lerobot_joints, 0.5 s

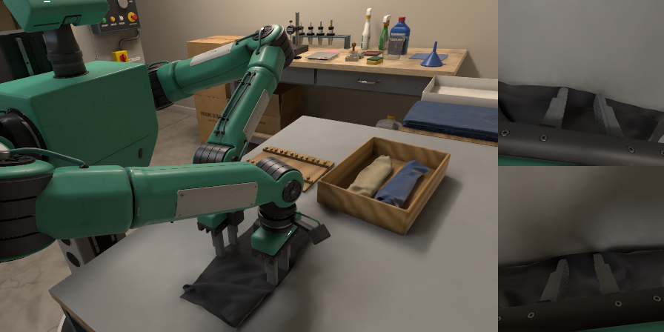R joints 101 20 -111 87 -79 74 69, 629 -64 16, 0 -1 -100, -9 -100 1, 35. L joints 109 9 -115 103 104 -65 82, 493 -43 16, 0 0 -100, 9 100 0, 37. Torso joints 501. Base. Camera 830 -488 514, -45 76 -48, 87 48 -6
{"right_j1.pos": 101.3, "right_j2.pos": 20.1, "right_j3.pos": -111.2, "right_j4.pos": 87.1, "right_j5.pos": -78.8, "right_j6.pos": 74.1, "right_j7.pos": 68.9, "right_grip.pos": 32, "left_j1.pos": 108.6, "left_j2.pos": 8.8, "left_j3.pos": -115.5, "left_j4.pos": 103.1, "left_j5.pos": 104.0, "left_j6.pos": -64.7, "left_j7.pos": 82.0, "left_grip.pos": 34, "t1.pos": 500.9, "forward.pos": 0.0, "left.pos": 0.0, "turn_left.pos": 0.0}

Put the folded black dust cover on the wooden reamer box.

{"right_j1.pos": 100.9, "right_j2.pos": 20.1, "right_j3.pos": -111.4, "right_j4.pos": 87.1, "right_j5.pos": -79.1, "right_j6.pos": 73.8, "right_j7.pos": 68.9, "right_grip.pos": 32, "left_j1.pos": 108.2, "left_j2.pos": 8.7, "left_j3.pos": -115.7, "left_j4.pos": 103.0, "left_j5.pos": 103.6, "left_j6.pos": -64.4, "left_j7.pos": 82.2, "left_grip.pos": 34, "t1.pos": 500.9, "forward.pos": 0.0, "left.pos": -0.1, "turn_left.pos": 0.0}
